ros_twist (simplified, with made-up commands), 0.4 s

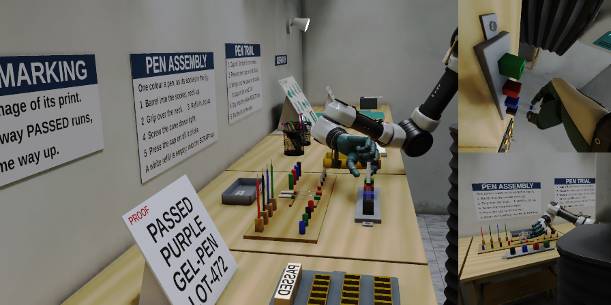R 431 -109 86, 50 78 -38, -82 57 10, 6, tips 15 31 124, 15 63 126, 6 43 74, -10 40 65, -21 39 59. Base. Camera 1095 922 394, -28 -94 -20, -95 30 -5

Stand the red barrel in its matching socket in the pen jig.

twist: {linear: {x: 0.049, y: -0.037, z: 0.023}, angular: {x: -0.11, y: 0.58, z: -0.42}}
gripper: {position: 0.007}
thumb: {thumb_x: 0.000, thumb_y: 0.000, thumb_z: 0.000}
index: {index_x: 0.000, index_y: 0.000, index_z: 0.000}
middle: {middle_x: 0.000, middle_y: 0.000, middle_z: 0.000}
ring: {ring_x: 0.000, ring_y: 0.000, ring_z: 0.000}
little: {little_x: 0.000, little_y: 0.000, little_z: 0.000}
cmd_vel: {linear: {x: 0.000, y: 0.000}, angular: {z: 0.000}}
